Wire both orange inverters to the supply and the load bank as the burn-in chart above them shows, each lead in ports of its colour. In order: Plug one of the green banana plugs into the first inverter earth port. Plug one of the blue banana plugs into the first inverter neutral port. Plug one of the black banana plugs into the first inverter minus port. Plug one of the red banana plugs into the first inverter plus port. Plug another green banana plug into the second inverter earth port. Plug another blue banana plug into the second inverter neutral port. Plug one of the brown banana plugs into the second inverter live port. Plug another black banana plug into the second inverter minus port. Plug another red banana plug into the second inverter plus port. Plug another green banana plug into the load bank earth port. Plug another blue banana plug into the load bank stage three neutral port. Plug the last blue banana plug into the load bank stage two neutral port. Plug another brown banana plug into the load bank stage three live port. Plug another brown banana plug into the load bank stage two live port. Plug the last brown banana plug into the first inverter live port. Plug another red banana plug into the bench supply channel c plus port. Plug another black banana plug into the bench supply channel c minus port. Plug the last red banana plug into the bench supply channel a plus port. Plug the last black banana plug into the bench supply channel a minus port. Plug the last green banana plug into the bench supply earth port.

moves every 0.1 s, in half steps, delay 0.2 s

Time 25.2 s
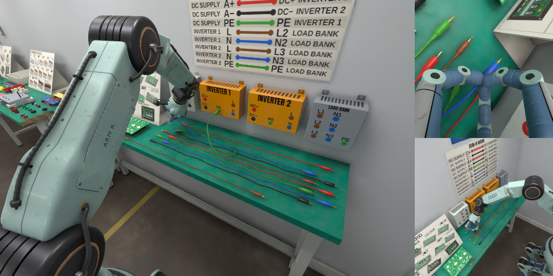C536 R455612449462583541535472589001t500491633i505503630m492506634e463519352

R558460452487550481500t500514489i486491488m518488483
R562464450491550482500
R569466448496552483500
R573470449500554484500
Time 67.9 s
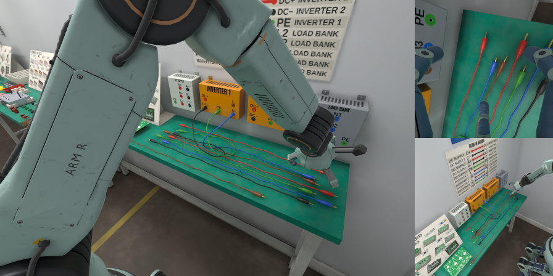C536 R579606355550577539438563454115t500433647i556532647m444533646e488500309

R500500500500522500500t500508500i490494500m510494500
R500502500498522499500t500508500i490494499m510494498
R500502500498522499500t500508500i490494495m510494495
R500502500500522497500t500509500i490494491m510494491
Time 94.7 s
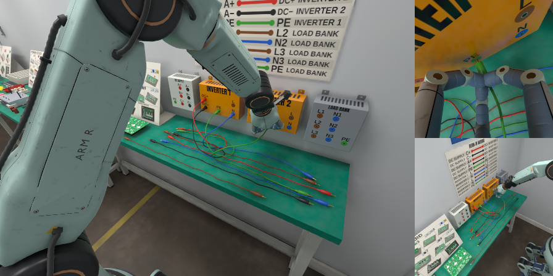C536 R552600400534578553502555417000t500495630i507503631m492502631e479500321

Rm518493486
hold
R500500500
hold
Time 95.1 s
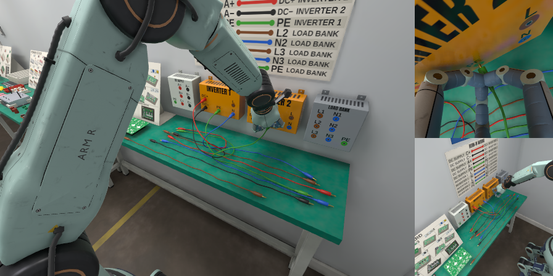C536 R553600402535578553502556417000t500495631i507503631m492501631e480501322

Rt500509492i484492486m518494486
Rm517494486
Rt500508492i484493486m517495486
Rt500505494i488495490m514497490
Rt500502497i492498494m509499494
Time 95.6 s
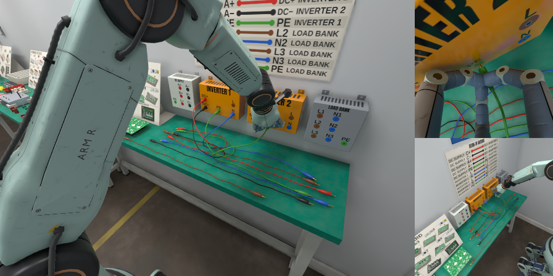C536 R553599402535578553502555417000t500495631i507503631m492501631e480501322

R502502501t500500498i494499496m506501496
Rt500494500i501504499m499505499
Rt500488502i508507502m493509502
Rt500488503i510508502m492510502
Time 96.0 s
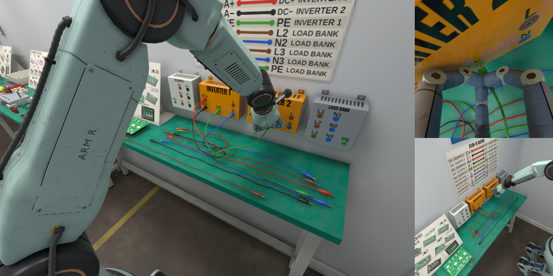C536 R553600402535578553502555417000t500493630i506503631m492501631e480501322

Ri509505502
Ri504502501m495507503
Rt500495503i501500500
Ri499499500m500500501
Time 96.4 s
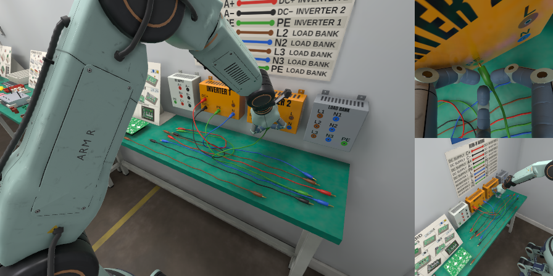C536 R553600401534578553502555417018t500485631i515511632m484510632e480501322

R500496500t500495504m502498500
R498490496i499498500
R496484492t500496503m502498499
R493480489t500498502
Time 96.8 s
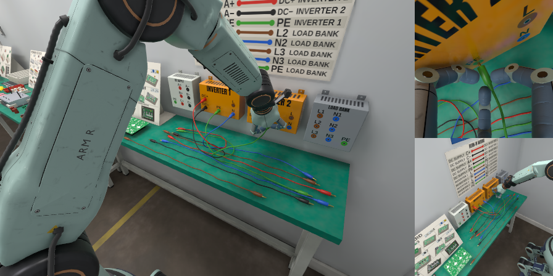C536 R553599401534578553502556417019t500484632i515510632m484511633e479500321

R492482488t500501500
R493486489t500503499i499499500m501499500
Rt500503498
R500498497
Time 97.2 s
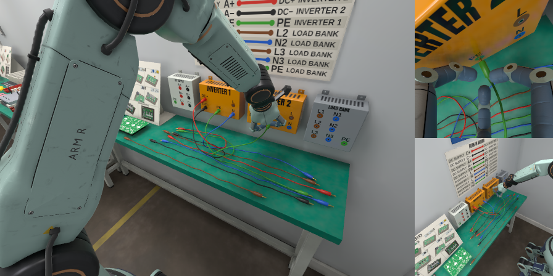C536 R551595399535578553502555417019t500482634i515509632m485509632e477498319

Rm500499500
R500500500
hold
R500506500
R500514497
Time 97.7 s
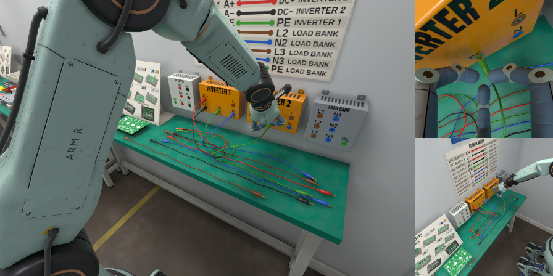C536 R551595398535578553502555417016t500484632i514508632m486508633e476497318

R500520497
R498520499
R500516503
R503514505
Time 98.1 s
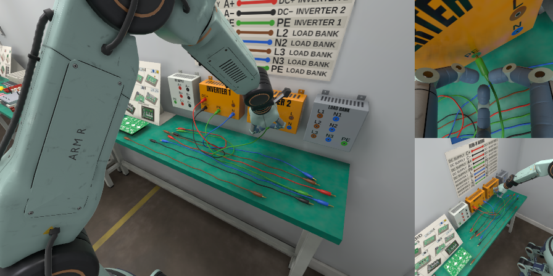C536 R551598398535578553502555417016t500484632i514508632m486508633e477498319

R505510507
R503508505
hold
hold
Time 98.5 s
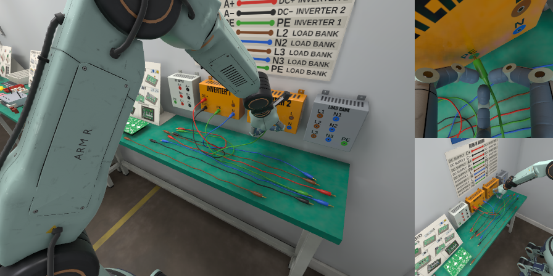C536 R552601399534578552502555417016t500484632i514508632m486508633e479499320

Rt500502500i498499500m502499500
Rt500505500i496498500m504498500
Rm504498500
Rt500504500i496498500m505498500
Rt500499500i496497500m505497500
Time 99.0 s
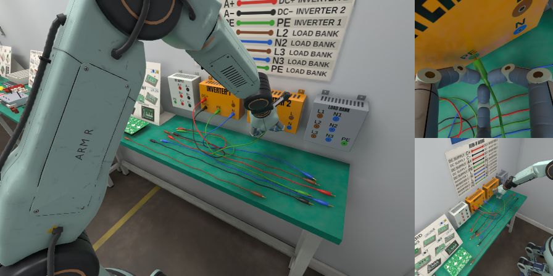C536 R552601399535578553502555417011t500487632i512507632m488507633e479500321

Rt500503498i495497497m505497496
Rt500504498i494497496m506497496
hold
Rt500503499i494497496m507498496
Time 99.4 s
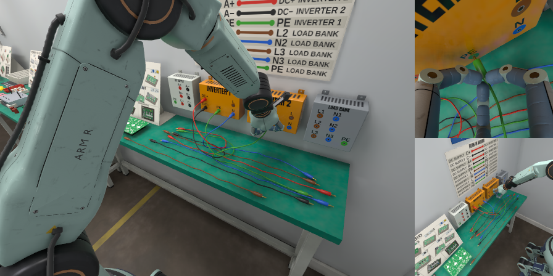C536 R552601399535578553502555417007t500490632i510505633m489505633e479500321

Rt500503499i493496496m508497495
Ri493496496m508497494
Rt500502499i493496496m509497494
Rt500503498i492496495m510496493
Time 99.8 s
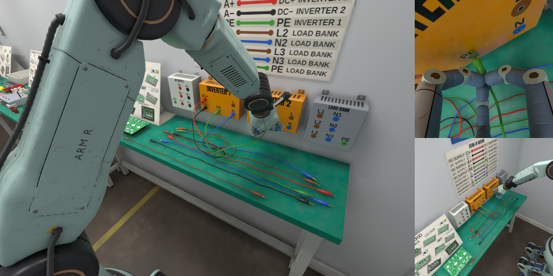C536 R552601399535578553502555417003t500493630i509505632m489504633e479500321

Rt500503498i491495494m511496492
Rt500503498m512496492
Rt500504498i490495494
R500500500t500504497i489495493m513495491
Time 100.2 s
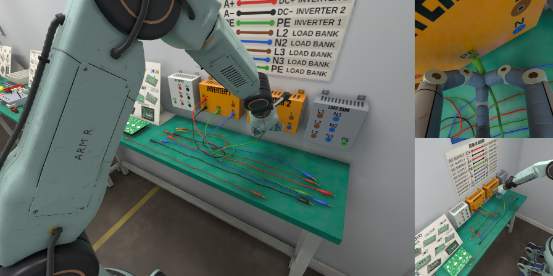C536 R552601399535578552502555417002t500494630i509504632m489503633e479500321

Rt500505497i488494492m514495490
Rm515495489
Rt500506496i487493491m515494489
Ri486493490m516494488
Rt500507495i486492489m517494487
R503500505i485492488m518493486
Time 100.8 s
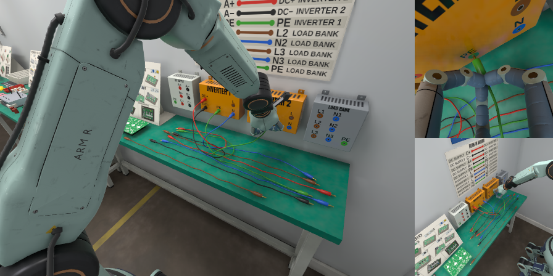C536 R552601399535578553502555417001t500495630i508504632m489503633e479500320

R505500509t500508494
R507500511t500508494i484491487m519492485
R510502513t500509494i483490487m520492484
R510500516t500509493i483490486m520491483
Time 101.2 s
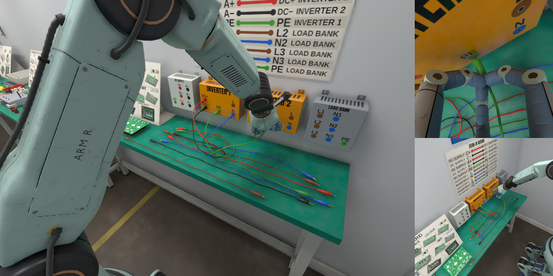C536 R552601399534578552502555417001t500495630i508505632m489503634e479500321

R512500517m521491482
R512502520i483488487
R512502520
Ri484487488
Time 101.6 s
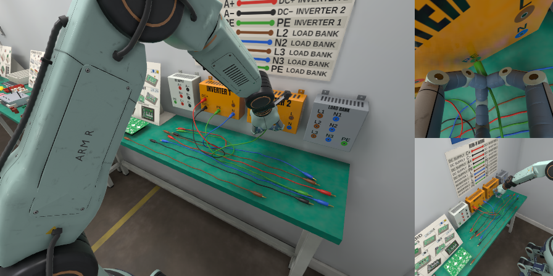C536 R553600400534578552502555417001t500497629i506507630m488503634e480501321

Rt500507495
R508504512
hold
Ri484488488
R505504507t500503497i488490492m517493486
R502504501t500495501i498496498m507499493
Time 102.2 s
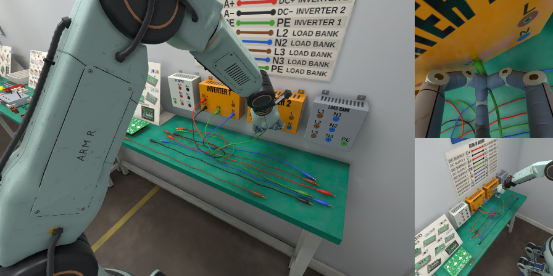C536 R553600401534578552502555417001t500497629i506508630m488503635e480501322

Rt500488503i506500502m499504497
R500502503t500488503i508502502m497505498
R497500497t500490504i509502503m497506499
R492494491m498505500
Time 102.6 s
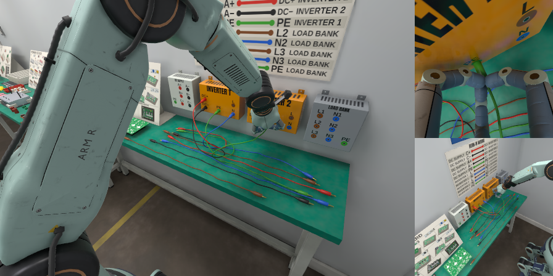C536 R553600401535578553502555417006t500491630i508506630m488503632e480501322

R486476483i502501501m500503501
R475462480501498498500m500501500
R446458484500490500500i499500500m500499500
R415462489499478504500
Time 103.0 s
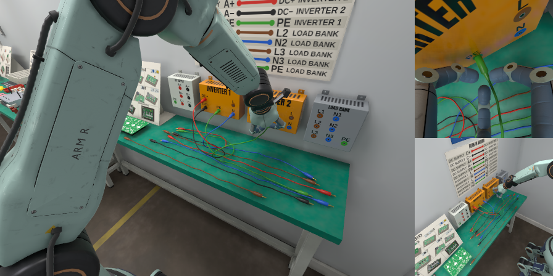C536 R551597399535577553502556417018t500484633i515508633m486509632e478499320

R399476502498470506500t500501500
R393488513498468506500
R391494521496466507500m501500500
R390496526498466509500
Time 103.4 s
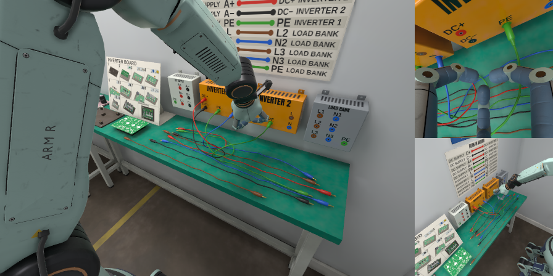C536 R532590398524578557515555418017t500484633i514508632m485508632e468491313

R393500528499466507500
R395498532501464508500
R395500532501464508500
R395500532501464508500
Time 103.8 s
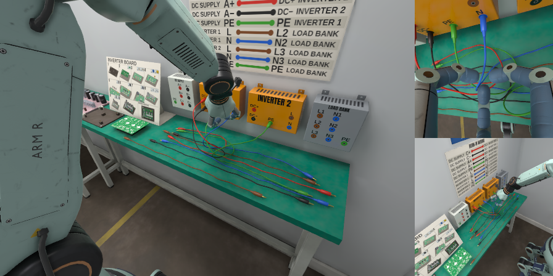C536 R508590404506580560533555423016t500484633i514508632m486508632e463489311

R395502532502464507500
R395506535504462508500
R396512538502462510500
R397520536502462510500
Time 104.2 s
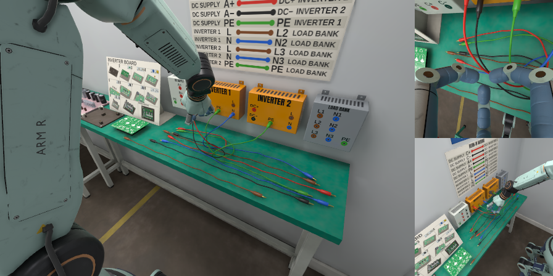C536 R484590411486579559549558435016t500484633i514508632m486508632e460489312

R402536536501464511500
R415554533497466513500
R433578527493472512500
R452596520488480511500
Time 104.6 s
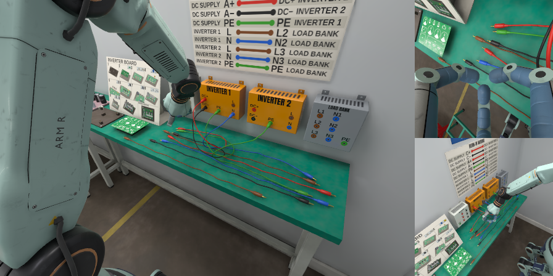C536 R462596419465577553561562450016t500484633i514508632m486508632e460493321

R474594512490490509500
R486582507489496507500
R493562502492498504500
R496542502496500502500
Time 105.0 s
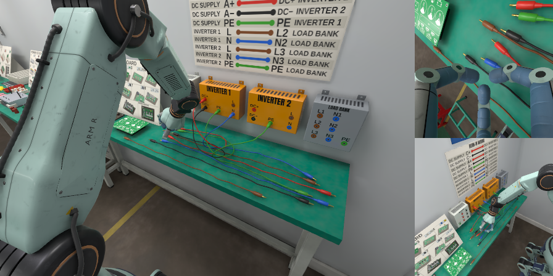C536 R453615423453578541562562453016t500484633i514508632m486508632e464504337

R499522502497500500500
hold
hold
hold
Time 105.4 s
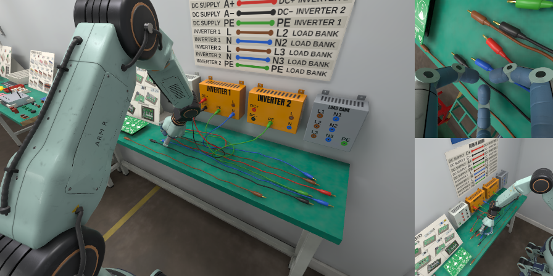C536 R452623423452579538562561451016t500484633i514508632m486508632e465511343

R498512509500498500500
R494524516500496500500
R493526515
R494522508
R497518503
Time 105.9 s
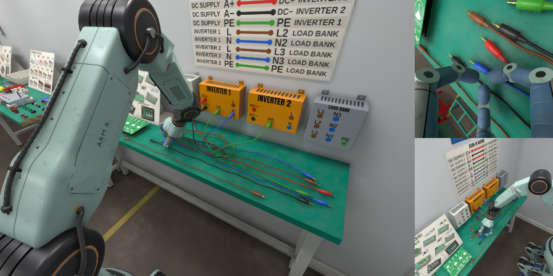C536 R451626425451579537563561452016t500484633i514508632m486508632e465513345

R500516500
hold
R497508500t500505500i496499501m504499501
hold
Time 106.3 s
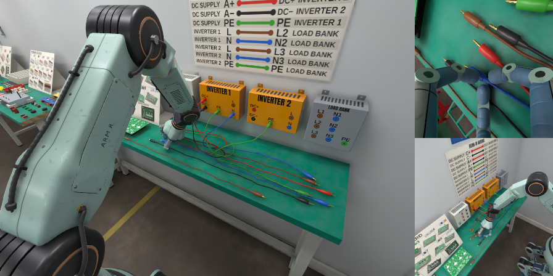C536 R451629426451579537563561452015t500484633i514507632m486507632e466516347

Rt500505500
Rt500505500i495499500m506499500
Rt500505500i494499500m502501499
Rt500499500
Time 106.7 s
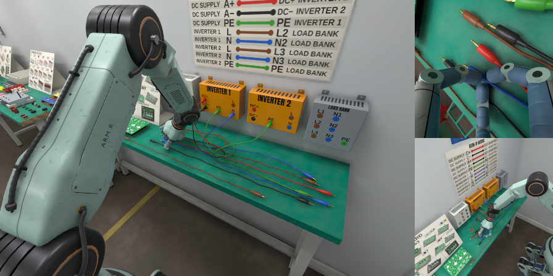C536 R451629426452579537563561452010t500489633i513505633m487506634e466515347

Rt500499500i495498500
Rt500502499i496498497m505498498
Rt500504498i495498496m507498497
hold
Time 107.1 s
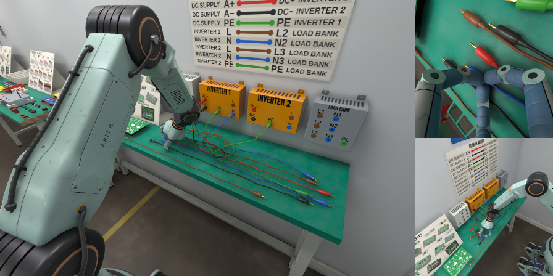C536 R450629426451579537563561452006t500490632i509504634m488505633e466516347

Rt500504498
Ri494498496m507498496
Rt500503499i494498496m507498496
Rt500503498i493498495m508497495
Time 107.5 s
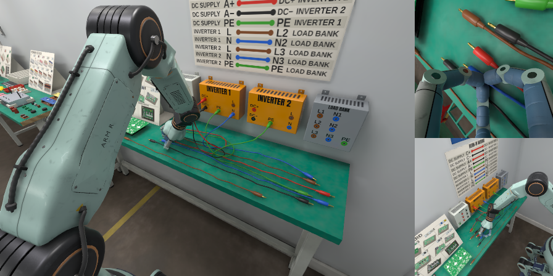C536 R451630426451579537563561452003t500493631i509503632m489504632e466516347

Rt500504498i492497495m509497495
Rt500504497i491497494m510496494
R499500502500500500500t500505497i490497493
Ri490496493m511496493
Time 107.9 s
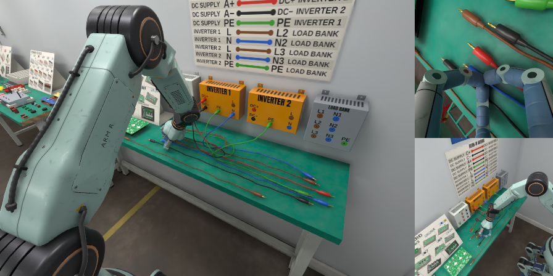C536 R451630426451579537563561452002t500494631i509503632m489504632e466516348

Rt500506496i489496492m512495492
R500502500t500506496i488495491m513495491
Ri487495491m513494491
R499504502t500507495i487495490m514494490
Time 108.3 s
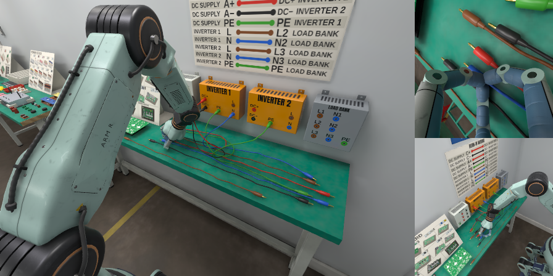C536 R450629426452579537563561452002t500494631i509503632m489504633e466515347

R497508503i486494489m515494489
R497510503502500501500t500508494i485494488m515493488
Rt500509494m516493488
Rt500509493i484493487m516493487
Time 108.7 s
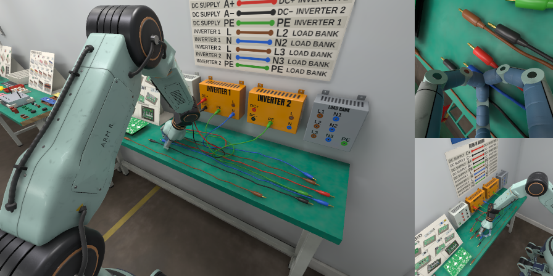C536 R451630426452579537563561452002t500494631i509503632m489504633e466516348

Rt500510493i483493487m517492486
R497506503
R497500503t500511492i482492485m518492485
R497492503
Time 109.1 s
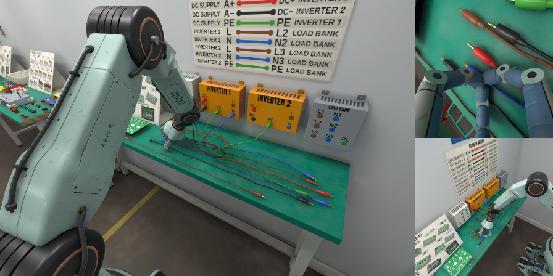C536 R451630426451579537563561452002t500494631i509502632m489504633e466516348

R497484503
R499480502t500509494i484493488m516493488
R500474500t500507495i486494490m514494489
R500474500
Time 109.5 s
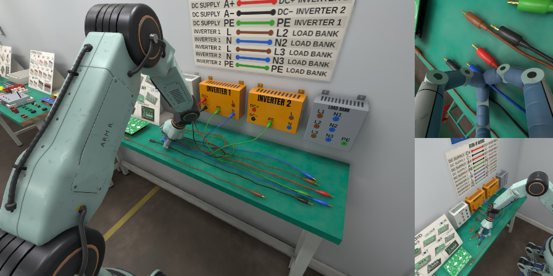C536 R450628426451579537563561453001t500495631i509502632m490504633e465515347

R500486500
R500496500
hold
hold
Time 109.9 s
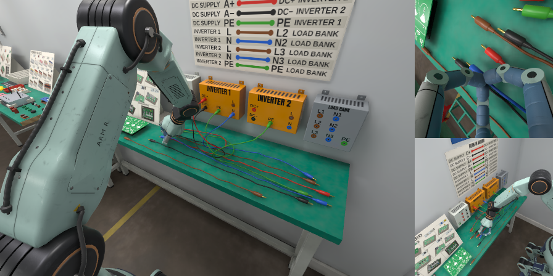C536 R450623426451579537563562453001t500495631i509502633m490504633e465512345

hold
hold
hold
hold
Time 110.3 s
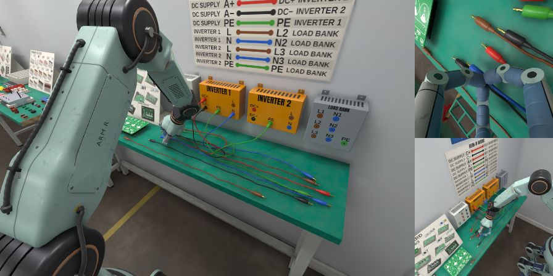C536 R450623426451579537563562453001t500495631i509502633m490504633e465512345

hold
hold
hold
hold
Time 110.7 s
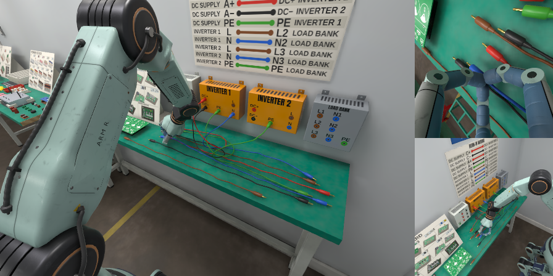C536 R450623426451579537563562453001t500495631i509502633m490504633e465512345

hold
hold
hold
hold
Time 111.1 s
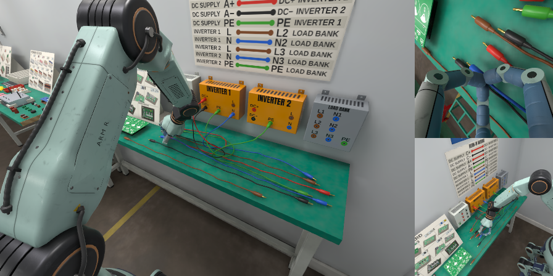C536 R450623426451579537563562453001t500495631i509502633m490504633e465512345

hold
R501476498503500500500
R501446496507500498500
R509418489510504498500
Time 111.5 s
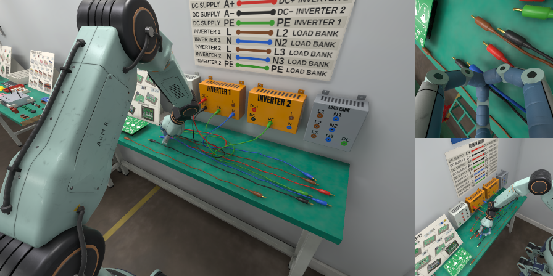C536 R450623426451579537563562453001t500495631i509502633m490504633e465512345

R521404484511512499500
R543406476510524501500
R562416469509536502500
R580440463505542504500t500508494i485494489m515493488
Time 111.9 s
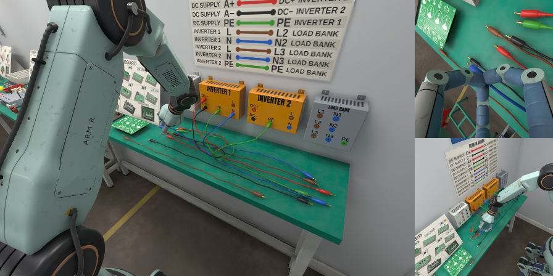C536 R453607424454577545562564454001t500495631i509502633m490504633e463502334

R593460457501546506500t500509493i483493487m516492487
R598474457499548507500t500510492i482492485m518491485
R603484458498546506500i481492484m519491484
R605492458498546506500
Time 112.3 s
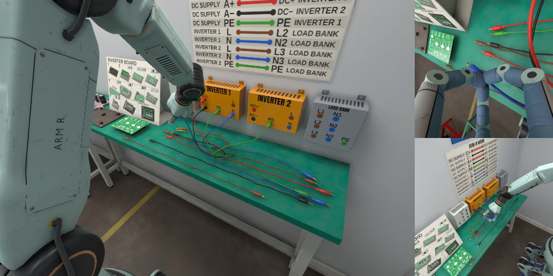C536 R470593416468573560543568441001t500495631i509502633m490504633e461492318

R603496458499546504500
R603500458499544504500
R604502459499544504500
R603506461501544506500
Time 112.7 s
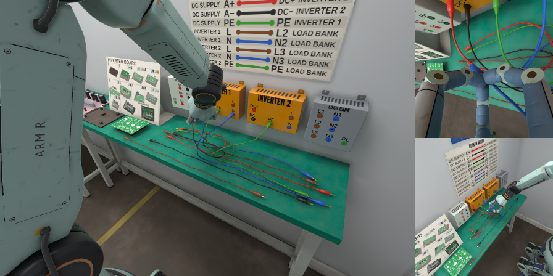C536 R493590406487572568517569430001t500495631i509502632m490504633e462489311

R603508461501544506500
R606508460501542506500
R606508460502542504500
R607510462502542504500
